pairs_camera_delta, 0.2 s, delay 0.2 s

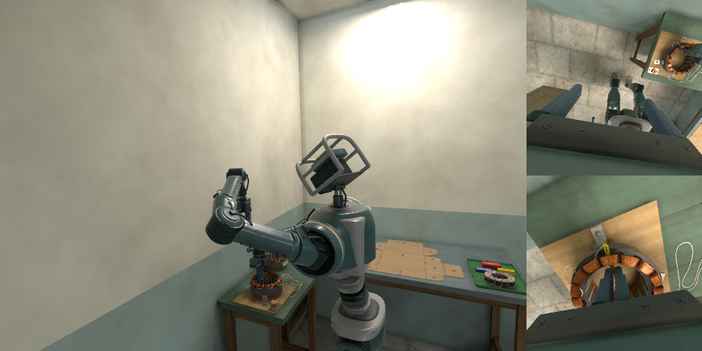R -16 543 1514, 4 99 11, 59 -12 80, 5. L -89 210 1080, 5 99 11, 49 -12 86, 110. Base. Camera 791, -5 -99 -11

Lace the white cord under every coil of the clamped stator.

R: position x=+14 y=-3 z=-14 rotation rx=+0.1 ry=+2.0 rz=+0.2 grip=-5 | L: position x=+0 y=+0 z=+0 | base forward=+0 left=+0 turn_left=+0.0
